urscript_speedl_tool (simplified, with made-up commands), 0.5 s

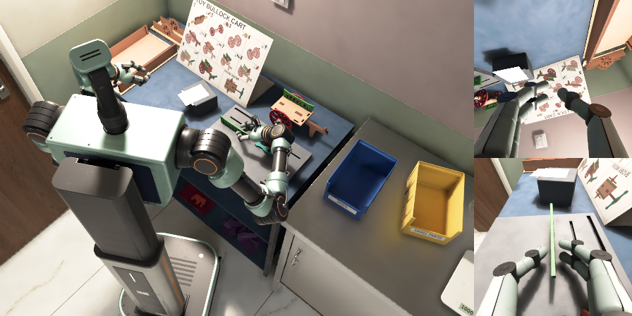R 25 1315 1016, -62 57 53, 65 0 76, 17, tips 0 -17 146, 12 17 146, -12 17 146. L -373 1174 1201, 57 59 58, -52 -29 80, 13, tips 0 16 146, 12 -14 147, -12 -15 147. Base. Camera 1367, 0 83 56, 100 0 0

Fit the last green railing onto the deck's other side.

right: speedl(in_tool([0.001, 0.000, 0.018, 0.00, 0.00, 0.00]), a=5)
right: rq_move(255)
right: set_thumb([0.000, 0.014, 0.000])
right: set_index([0.000, -0.012, 0.000])
right: set_middle([0.000, -0.013, 0.000])
left: speedl(in_tool([0.000, 0.000, 0.000, 0.00, 0.00, 0.00]), a=5)
left: rq_move(228)
left: set_thumb([0.000, 0.000, 0.000])
left: set_index([0.000, 0.000, 0.000])
left: set_middle([0.000, 0.000, 0.000])
set_base([0.000, 0.000, 0.000])
